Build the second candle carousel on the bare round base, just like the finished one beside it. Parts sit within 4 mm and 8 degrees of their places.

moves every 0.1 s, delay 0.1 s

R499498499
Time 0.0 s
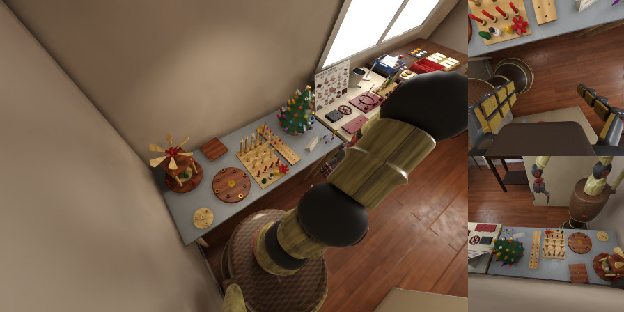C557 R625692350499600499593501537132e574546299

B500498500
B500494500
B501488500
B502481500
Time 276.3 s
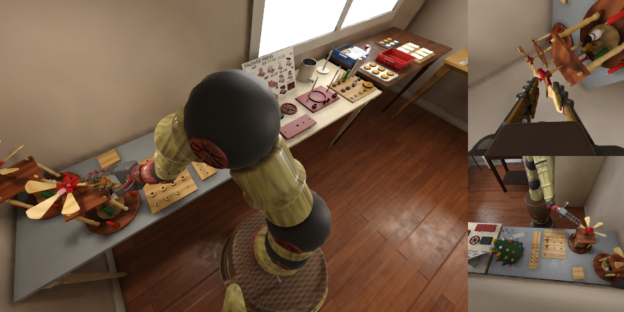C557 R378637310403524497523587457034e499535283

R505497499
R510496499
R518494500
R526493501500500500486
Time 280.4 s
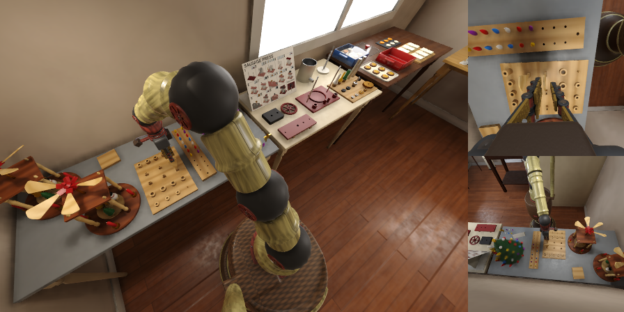C557 R423675359500600499554499416020e489545303

R501520500
R501521500
R502515499
R501509499
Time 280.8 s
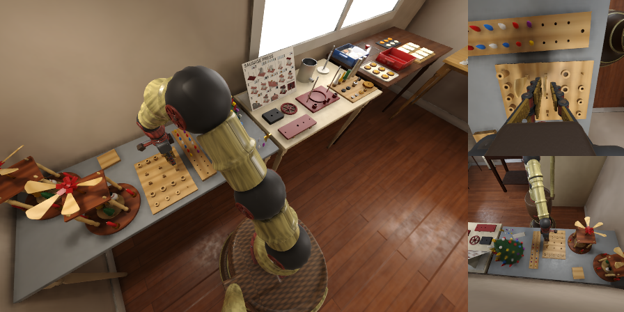C557 R423684359500600499554499416020e486548306

R501502499
hold
hold
R501498500500500500480
hold
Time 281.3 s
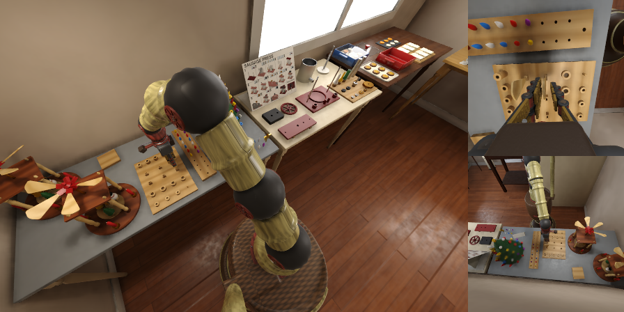C557 R423685359500600499554499416020e485549307

hold
hold
hold
hold
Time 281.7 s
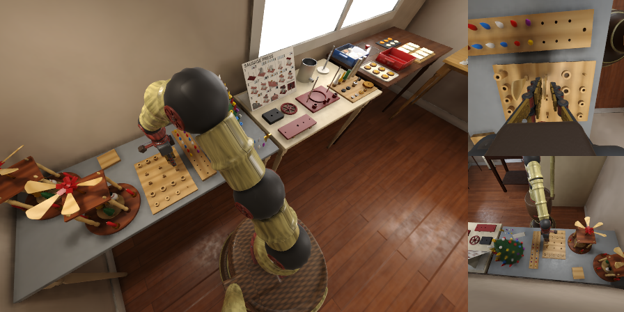C557 R423685359500600499554499416016e485549307

hold
hold
hold
hold
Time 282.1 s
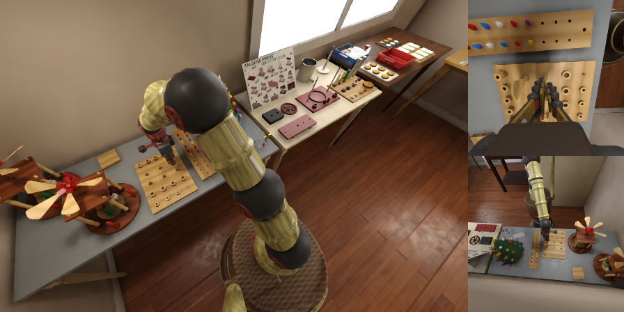C557 R423685359500600499554499416003e485549307

R501494499
R501489499
R501479499500500501500
R500471499500499502500
R496463498499496504500
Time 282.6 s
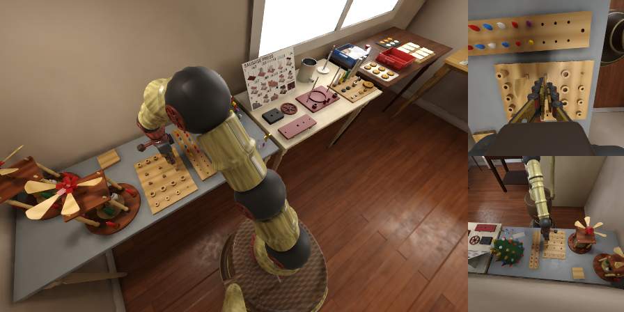C557 R423683359500600499554499416003e486547305

R491461496498492507500
R483463495496487512500
R478468493494483516500
R473473492493480520500
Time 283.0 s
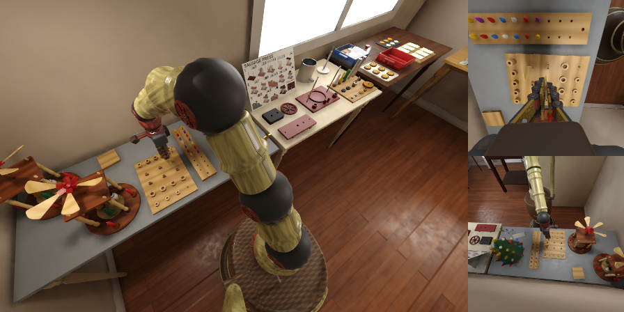C557 R420669358493600498560502420003e492542301

R470476491493478523500
R468477490493476524500
R468477490492475524500
R467477489492475524500
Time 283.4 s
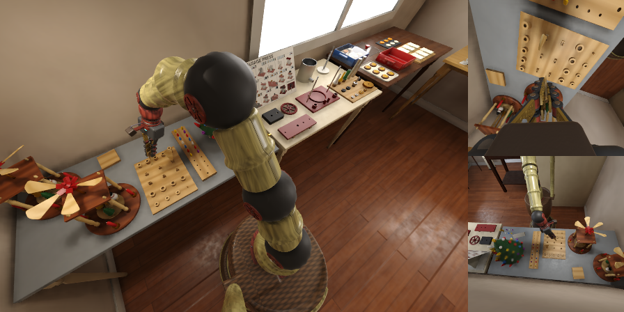C557 R406658354466592481580518443003e495541303

R468478489492476525500
R468478489492476525500
R469478489491476525500
R469478489491476524500
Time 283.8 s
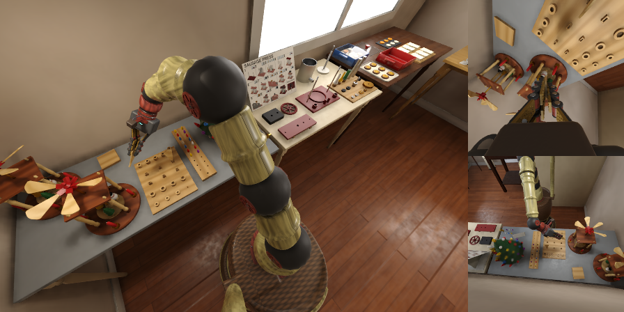C557 R394650351450577460586538465003e492547311

R469477489492476525500
R469477488492476525500
R470478488492476524500
R473482487492478521500
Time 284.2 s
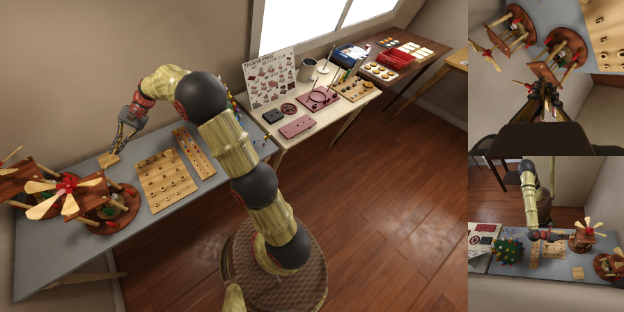C557 R380640346446550432574566490003e482561322

R476486486493482518500
R481490485495487514500
R487493486496492510500
R493496489498496505500
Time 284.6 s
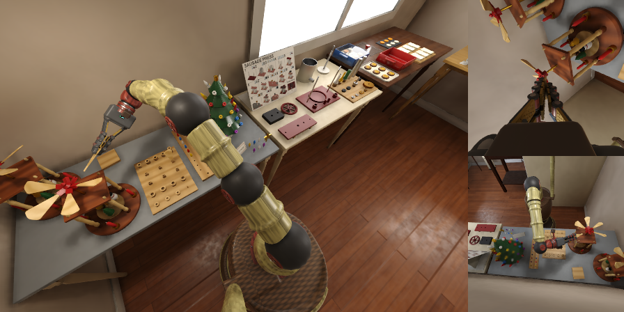C557 R369634341456532416557582502003e471577328

R497499492499498502500
hold
R501500498
hold
